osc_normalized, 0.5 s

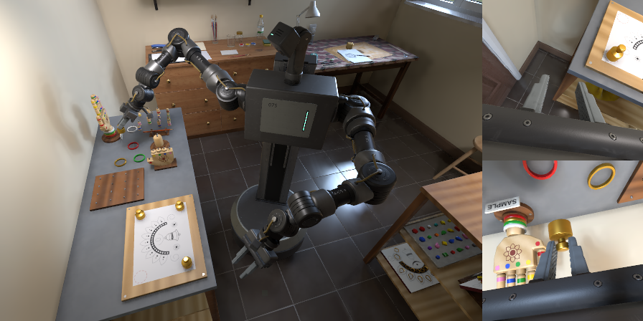R 153 -800 156, 35 -61 -71, 87 50 0, 19. L 690 -77 101, 47 -53 -71, -75 -66 0, 42. Base. Camera 995 -21 883, -70 -14 -70, -20 98 1

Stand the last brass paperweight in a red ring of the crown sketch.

[-0.013, 0.002, -0.001, 0.000, 0.000, 0.000, 1.00, -0.002, -0.006, -0.002, 0.000, 0.000, 0.000, 0.24, 0.000, 0.000, 0.145]
